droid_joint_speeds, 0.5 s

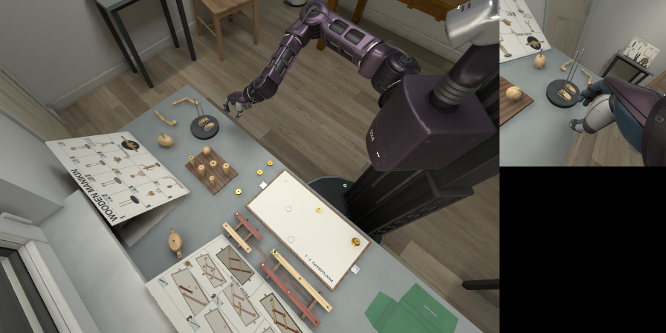R joints 96 58 -119 111 35 -63 121, 543 -261 847, 24 18 -95, 76 -65 7, 34, tips 13 16 105, 20 62 106, 5 63 105, -8 33 56, -18 33 50. Torso joints 599. Base. Camera 480 363 1606, 0 -46 -89, -100 3 -2

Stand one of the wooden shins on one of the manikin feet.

[0.00, -0.51, 0.00, 0.18, -0.08, -0.45, 0.52, 0.63, 0.000, 0.002, 0.000, 0.000, 0.000, 0.000, 0.000, 0.000, 0.000, 0.000, 0.002, 0.000, 0.000, 0.000, 0.000, -0.008, 0.000, 0.000, 0.000]
